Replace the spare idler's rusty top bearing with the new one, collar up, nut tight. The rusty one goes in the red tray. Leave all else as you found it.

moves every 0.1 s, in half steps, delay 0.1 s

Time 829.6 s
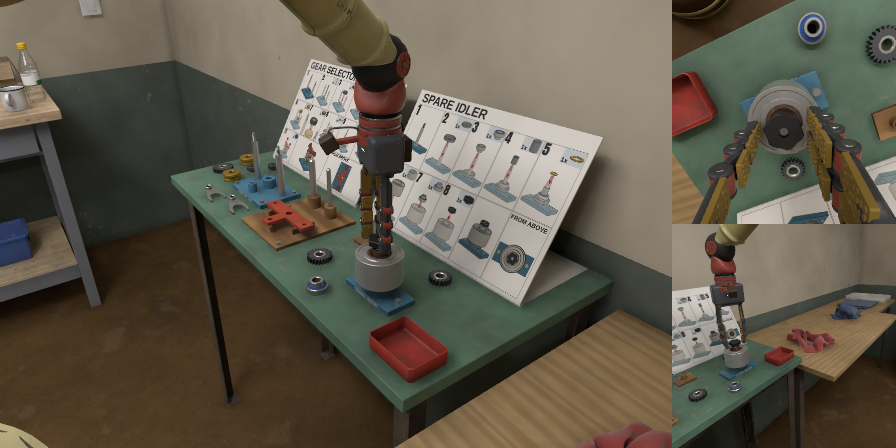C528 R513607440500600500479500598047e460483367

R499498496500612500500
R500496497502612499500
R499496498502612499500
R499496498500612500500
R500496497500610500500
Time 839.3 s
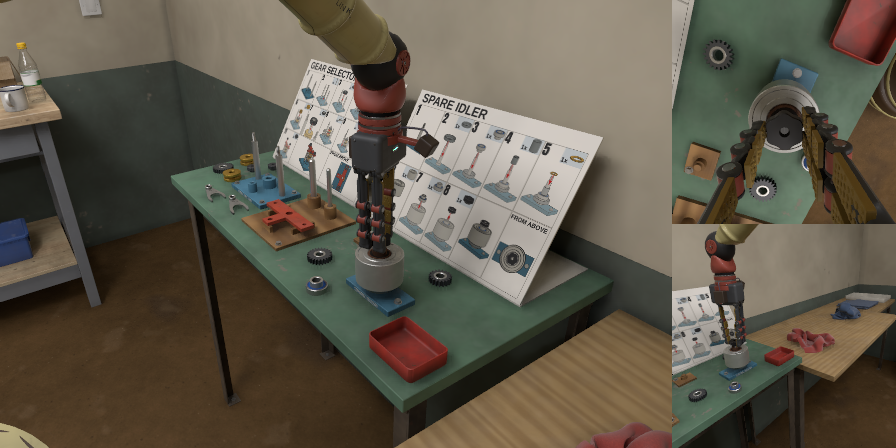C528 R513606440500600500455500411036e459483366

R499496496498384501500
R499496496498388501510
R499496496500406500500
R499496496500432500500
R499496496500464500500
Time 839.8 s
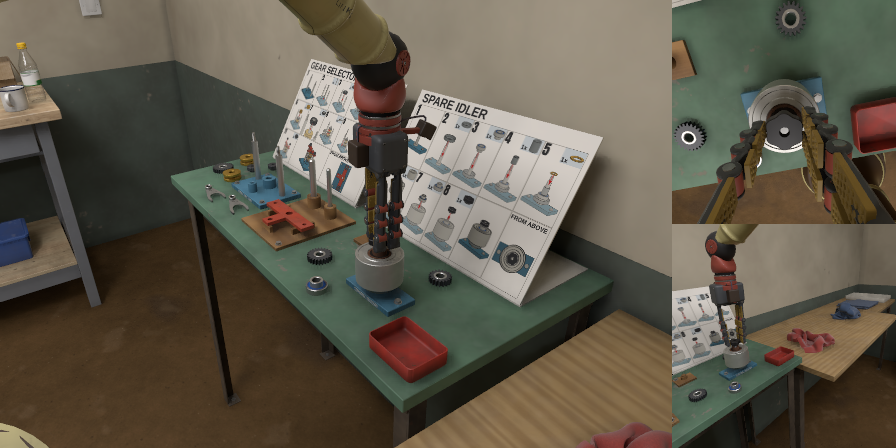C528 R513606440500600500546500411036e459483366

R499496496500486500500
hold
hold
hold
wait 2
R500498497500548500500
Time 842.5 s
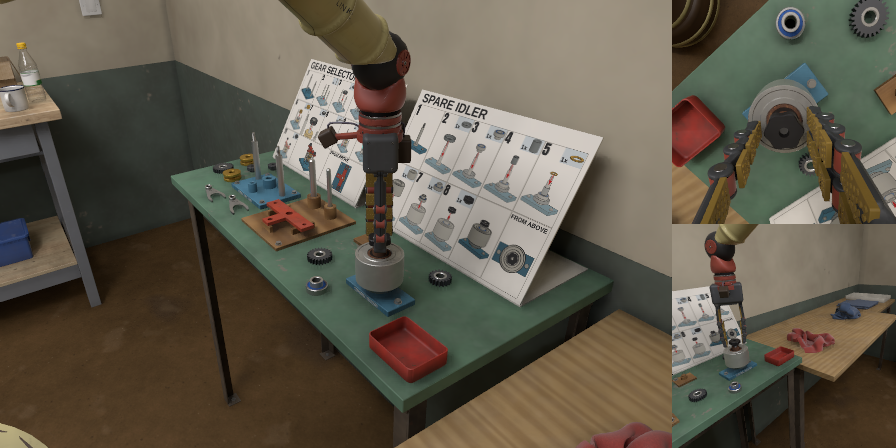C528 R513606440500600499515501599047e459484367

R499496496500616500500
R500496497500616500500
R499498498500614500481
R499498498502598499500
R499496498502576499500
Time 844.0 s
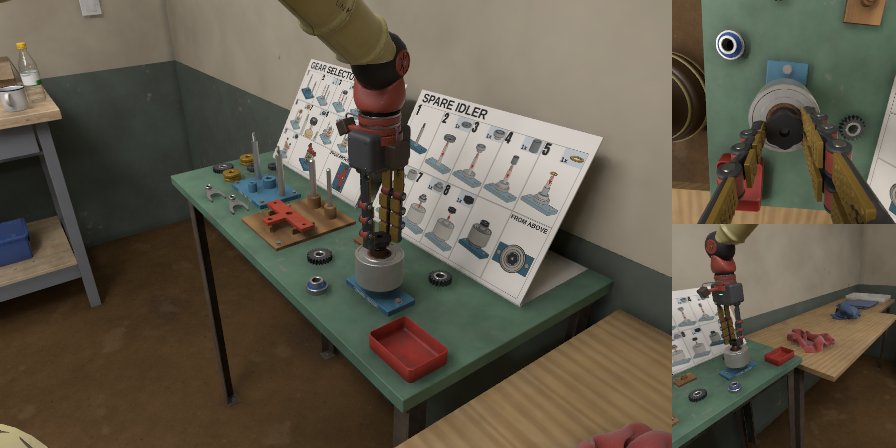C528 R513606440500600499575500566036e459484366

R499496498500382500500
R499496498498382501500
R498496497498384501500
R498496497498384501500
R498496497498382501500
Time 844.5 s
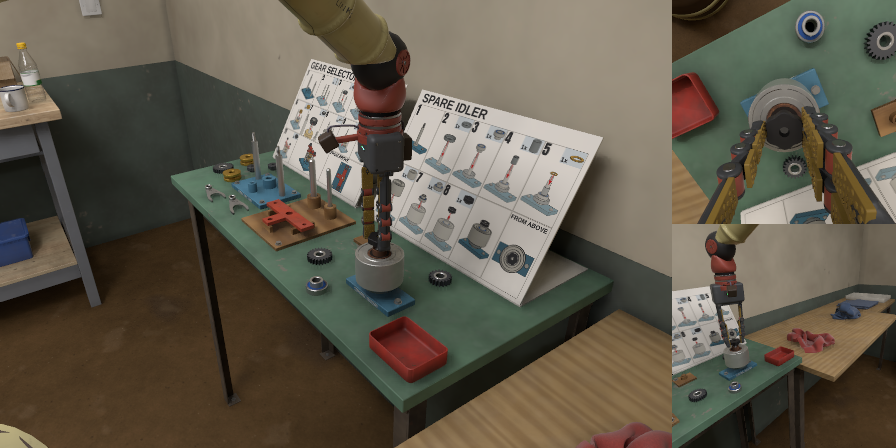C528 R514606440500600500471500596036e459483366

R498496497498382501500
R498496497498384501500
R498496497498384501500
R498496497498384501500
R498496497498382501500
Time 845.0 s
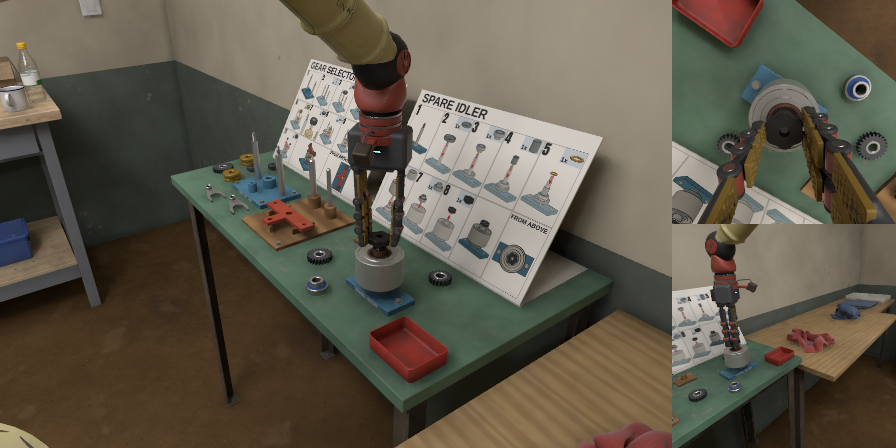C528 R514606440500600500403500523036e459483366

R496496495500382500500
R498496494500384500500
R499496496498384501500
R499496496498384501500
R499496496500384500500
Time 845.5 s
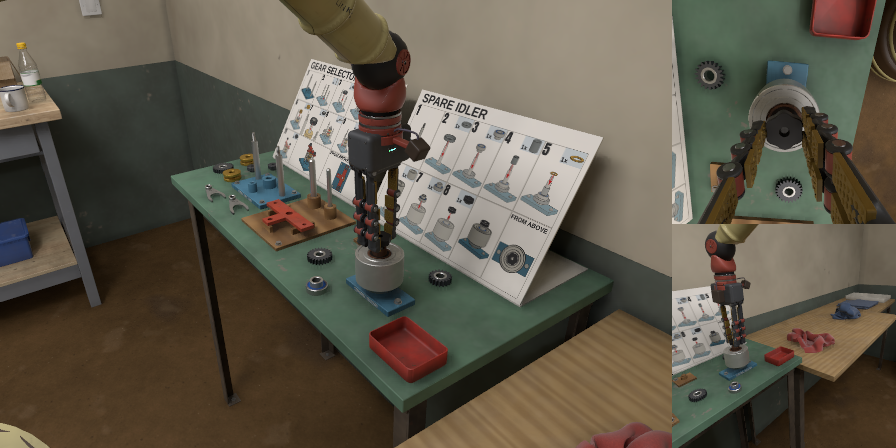C528 R513606440500600500432500427036e459483366

R499496496500382500500
R499496496498382501500
R499496496498388501500
R499496496500414500500
R500496497500444500500
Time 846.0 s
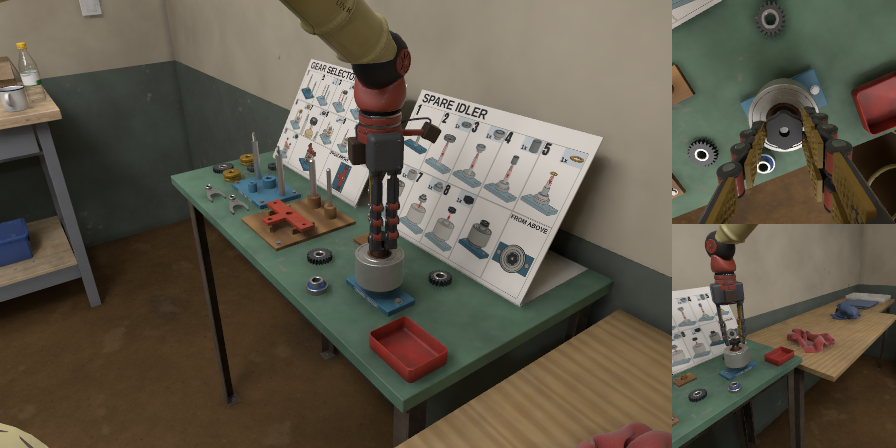C528 R513606440499600500528500404036e459483366

R500492497500472500500
R500490497
hold
R500494497
hold
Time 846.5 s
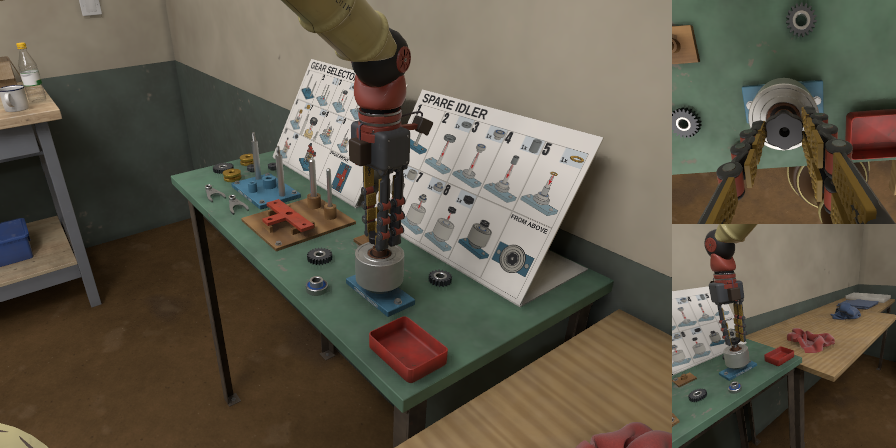C528 R513605440500600500552500415036e459483366

hold
R500484497
R500472497
R499462498
R496464501
R490466520
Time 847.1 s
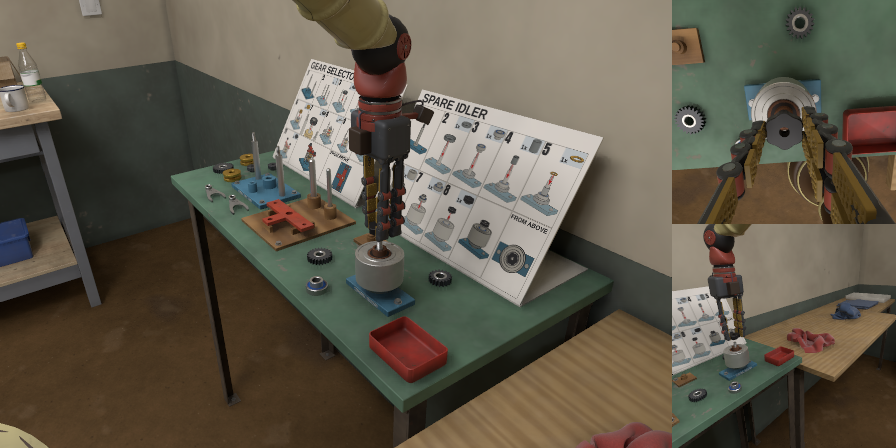C528 R513600440500600500552500415036e458481365

R484470545500502500500
R474478572
R468490590
R466510594
R466528588502502499500
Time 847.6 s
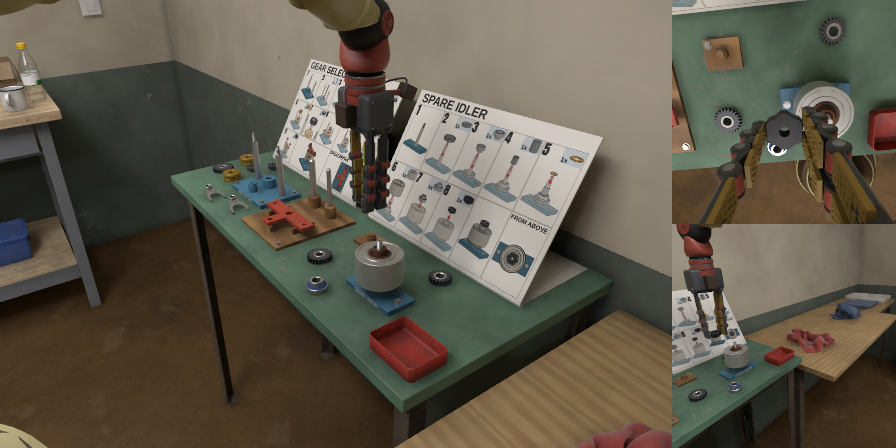C528 R508595457500600499551499414036e456485372

R475556569503506500500
R482580546503508500500
R493596520503512500500
R496598505502512499500
R499586498502512499500
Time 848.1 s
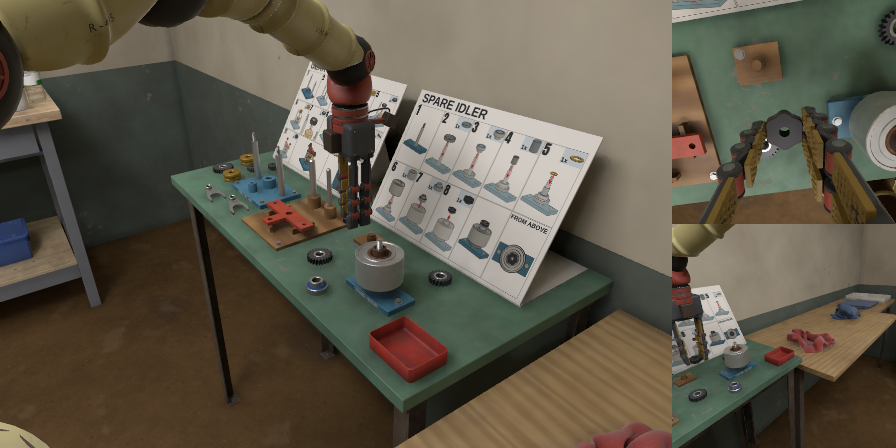C528 R503614471499600499545499411036e456502385

R500570497502510499500
R500548497
R499534496503504500500
R499520496
R501516494502500499514
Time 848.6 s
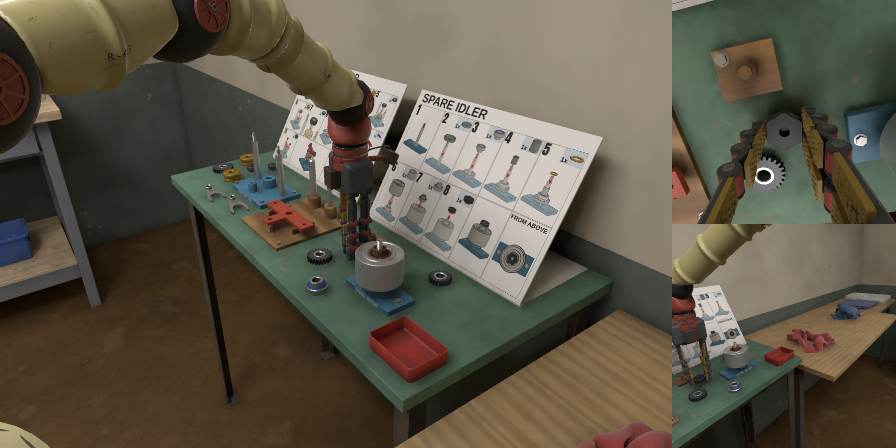C528 R502630471500600500539500408036e458511388

R502508496
R500502497500500500500
hold
hold
hold
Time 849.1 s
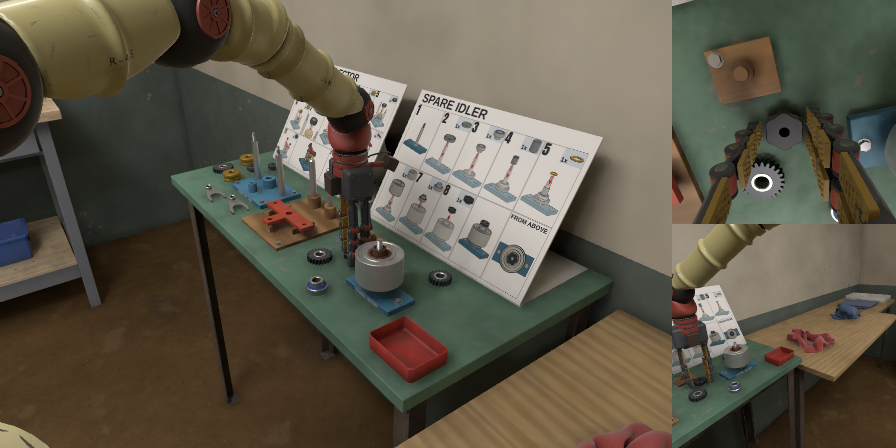C528 R502632471500600500540500408049e458513388

hold
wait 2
R500478497
R500458497500502500500
R500440497500516500500
R499436496500530500497
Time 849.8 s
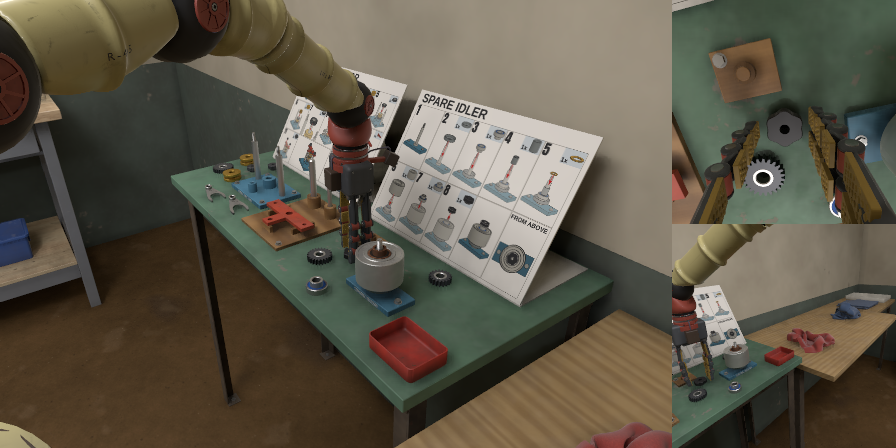C528 R503628471500600500539500408050e458510388

R500434497500536500500
R499436496500538500496
R501438494500538500500
R503438490500538500500
R505440484500538500500
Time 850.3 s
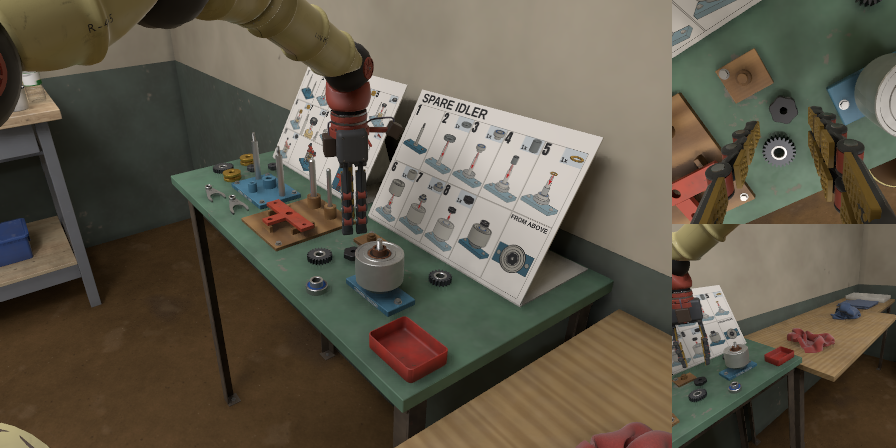C528 R502613471500600500509500400047e456502384

R506444478500538500500
R508448471498538501500
R512454466498538501496
R514464459500538500500
R516472455500538500500
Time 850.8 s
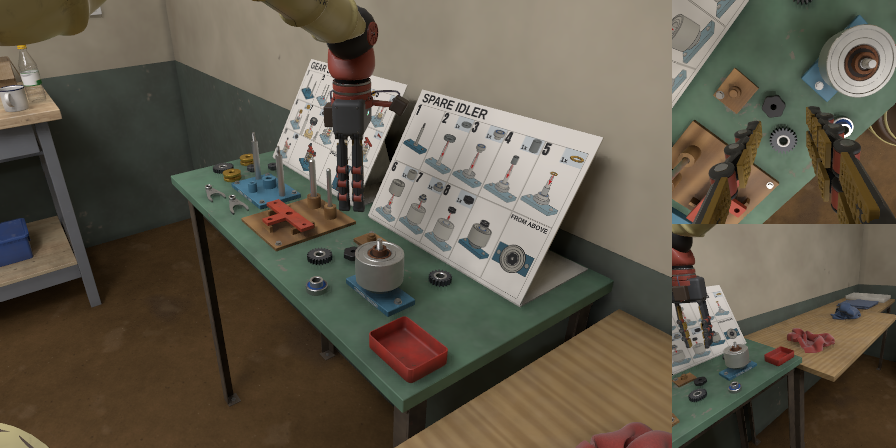C528 R504600466500600500478500402045e455493379

R515484451500538500500
R517492450500538500500
R517496450500538500500
R517496450500538500497
R516502448498538501500
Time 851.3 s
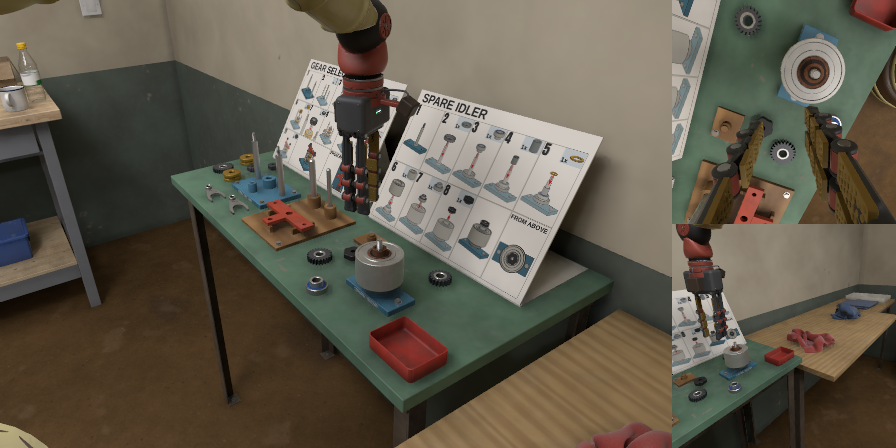C528 R509596454500600500444501417042e456485371

R517504450500538500500
R515512454500538500496
R513520458500536500500
R510528470498530501500
R504534482498522501500
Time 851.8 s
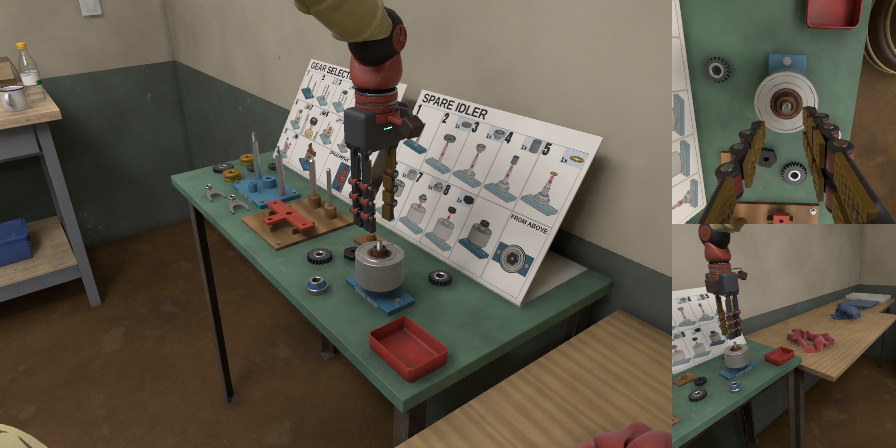C528 R513599442500600500419500441038e458481365

R502534493500512500500
R500530497
R500524497
R499522496
R499514496
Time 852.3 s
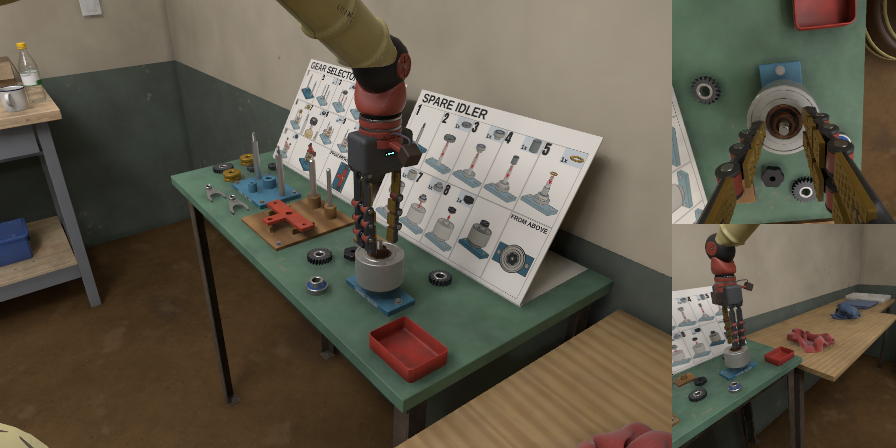C528 R513608440500600500413500450038e460485367

hold
hold
R499496498500500500476
hold
hold
R500496497
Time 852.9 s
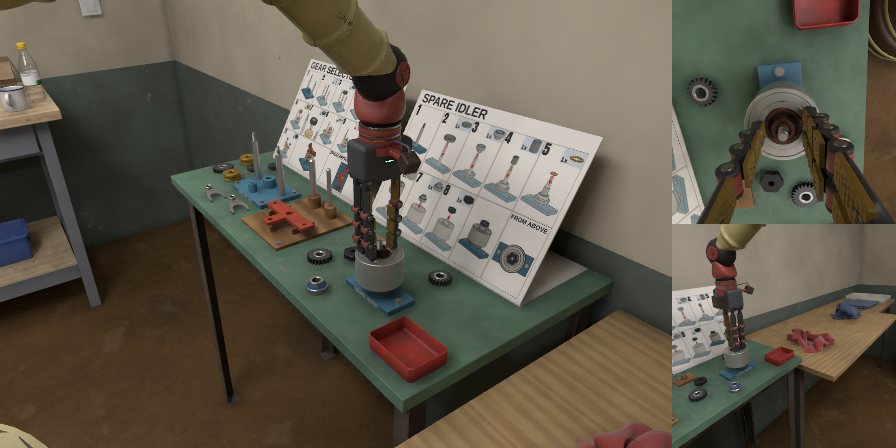C528 R513610440500600500413500450038e460486367

hold
hold
hold
hold
hold
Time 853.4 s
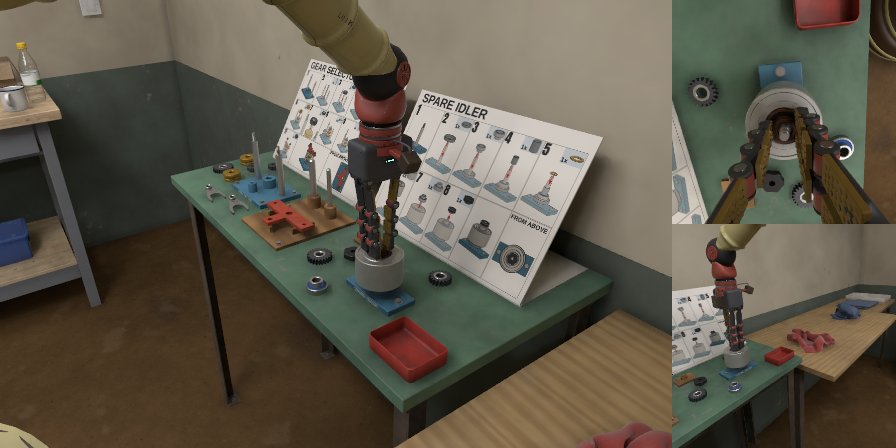C528 R513610440500600500413500450022e460486367

hold
R498496497500500500490
hold
hold
hold
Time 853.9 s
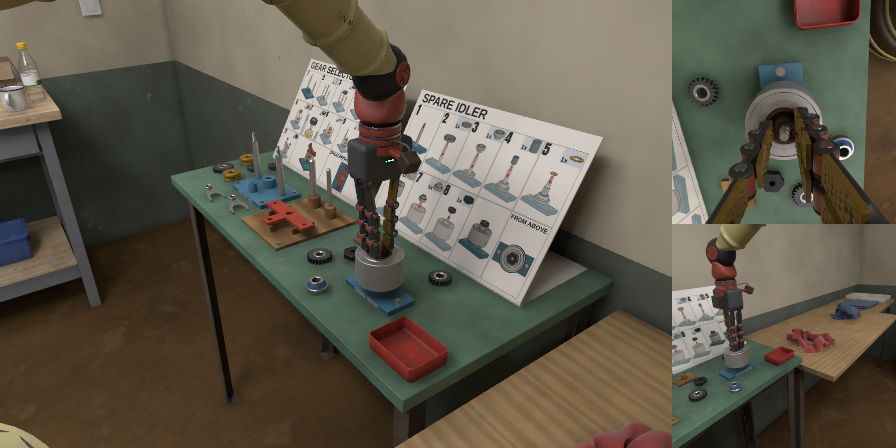C528 R513610440500600500413500450022e460485367

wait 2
R499484496
R499470496
R498460497
R498462497
R498464497
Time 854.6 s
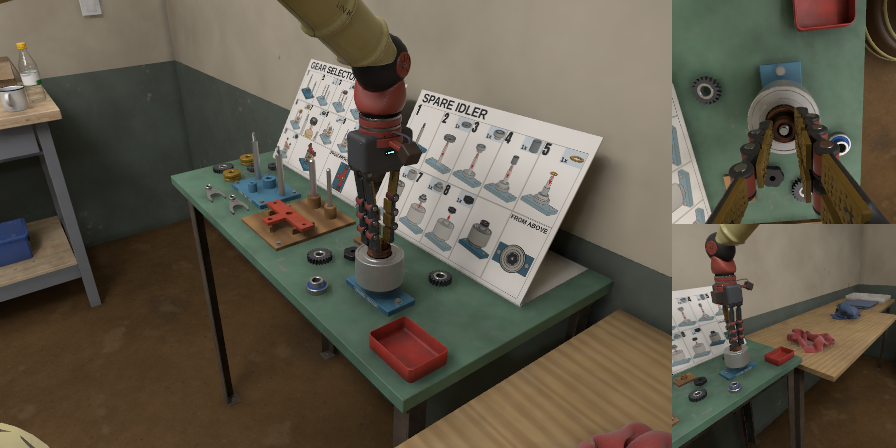C528 R513606440500600500413500450022e459483366

R502462499
R502462499
R502462496500504500500
R501464484500514500500
R501464469500526500500
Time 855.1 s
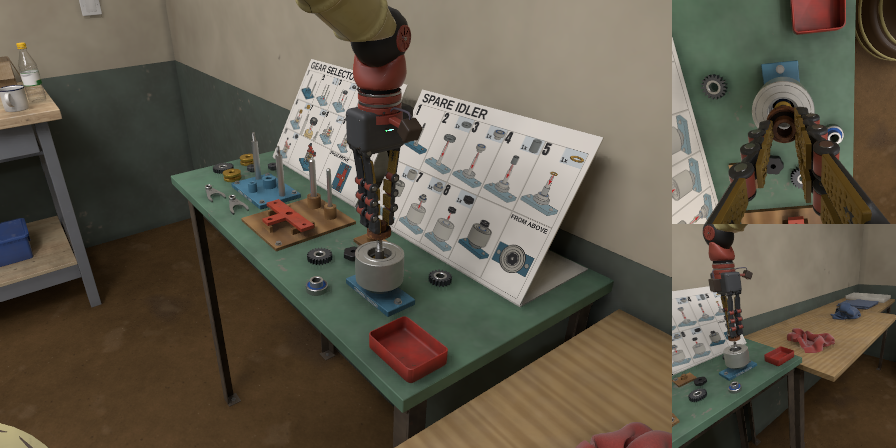C528 R513597440500600500413500451022e458480364

R503472455500534500500
R504480446500538500500
R505490444498540501500
R506492445500540500500
R506494445500540500500
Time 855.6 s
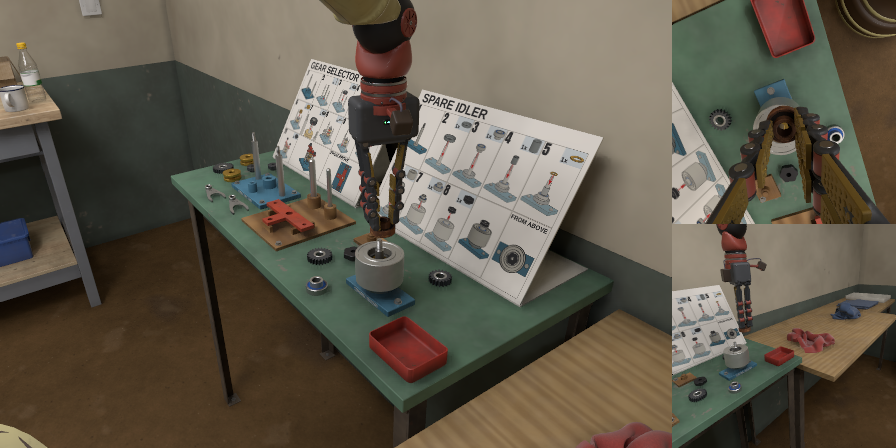C528 R514592429500600500402500478022e456473356

R502496443500540500500
R502496443498540501500
R503496445498540501500
R504500446498540501500
R504506446500538500500
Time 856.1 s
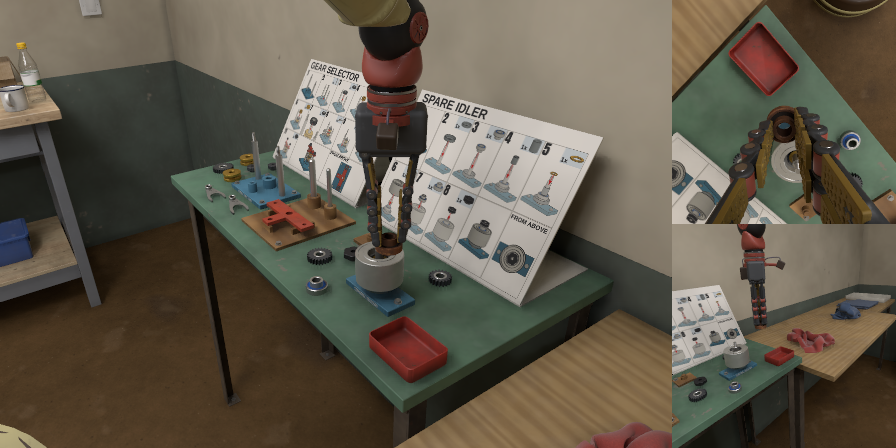C528 R515592417500600500401500511022e455468349

R503514448499538498500
R503518450499540498500
R502528456500540500500
R504536462500540500500
R501546469500540500500
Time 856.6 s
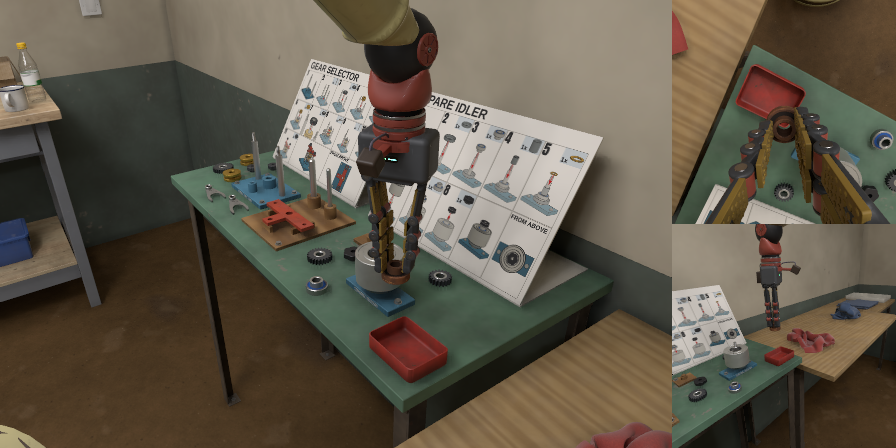C528 R517597403500600500412500548022e455466343

R500550477499540498500
R498556484499540498500
R500556490500538500500
R498552494500534500500
R498540497500526500500
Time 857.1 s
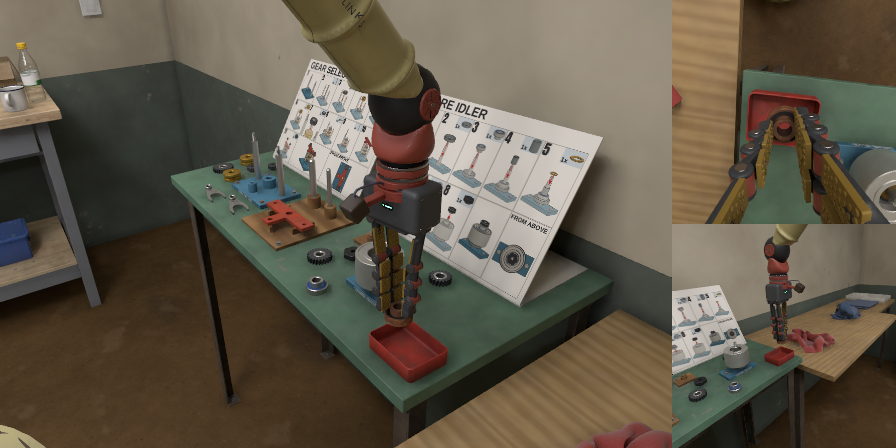C528 R517611398500600499435500576022e460471345

R499520498502516499500
hold
hold
hold
hold
